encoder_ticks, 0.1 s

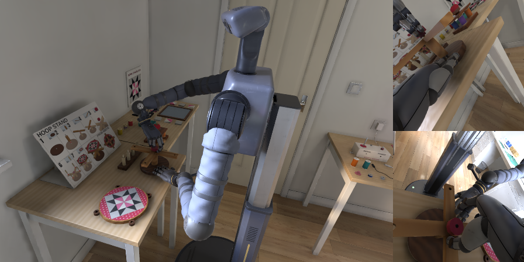R joints 64 30 -85 79 106 -89 -110, 445 -119 978, 0 1 -100, -91 42 0, 52, tips 15 13 124, 24 80 126, 6 80 126, -10 40 66, -21 39 60. L joints 3 25 -67 100 -29 -33 52, 332 -36 826, 24 -19 -95, -73 61 -31, 31, tips 56 -104 74, 27 -145 95, 4 -154 102, -18 -145 97, -40 -124 84. Torso joints 869. Base. Camera 23 831 1650, 19 -86 -48, -96 -26 8
2782,2386,1080,2943,3249,1036,799,52,15,13,124,24,80,126,6,80,126,-10,40,66,-21,39,60,2080,2332,1289,3182,1719,1672,2638,31,56,-104,74,27,-145,95,4,-154,102,-18,-145,97,-40,-124,84,869,0,0,2048

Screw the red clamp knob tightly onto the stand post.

2822,2313,1017,2899,3210,928,597,47,15,17,124,24,76,126,6,77,126,-10,40,66,-21,39,60,2092,2332,1278,3177,1747,1655,2628,16,56,-104,74,27,-145,95,4,-141,114,-18,-145,97,-40,-125,84,869,0,0,2048
